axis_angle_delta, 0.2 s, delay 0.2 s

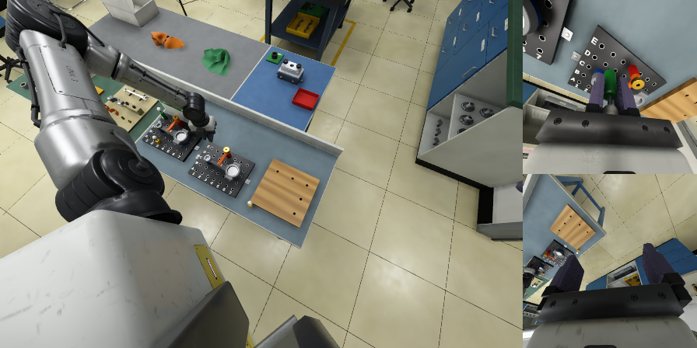R 554 -145 565, 0 0 -100, 0 -100 0, 94. L 229 545 135, 0 0 -100, 82 -57 0, 19. Base. Head 57 69. Camera 190 47 794, 19 30 -93, 84 -54 0

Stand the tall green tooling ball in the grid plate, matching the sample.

right position: 0.0 0.0 0.0
left position: -1.1 2.2 -5.4; rotation: 0.01 0.00 1.00 2.8; gripper: 0.0
base: 0.0 0.0 0.0
head: -0.1 0.0
